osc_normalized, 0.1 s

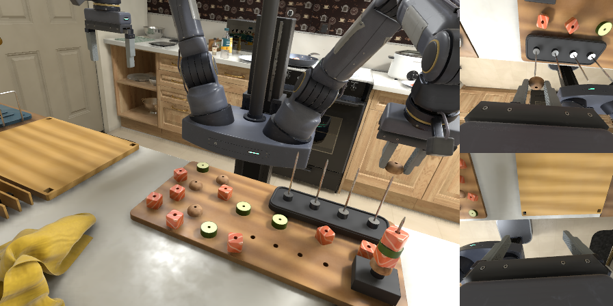R 331 -338 262, 0 0 -100, 0 -100 0, 110. L 427 388 185, -41 2 -91, -6 -100 1, 32. Base. Camera 976 228 421, -85 -26 -46, -34 94 9

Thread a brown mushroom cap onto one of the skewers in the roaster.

[-0.001, -0.002, 0.000, 0.000, 0.000, 0.000, -1.00, 0.001, 0.006, 0.000, 0.000, 0.000, 0.000, 0.45, 0.000, 0.000, 0.000]
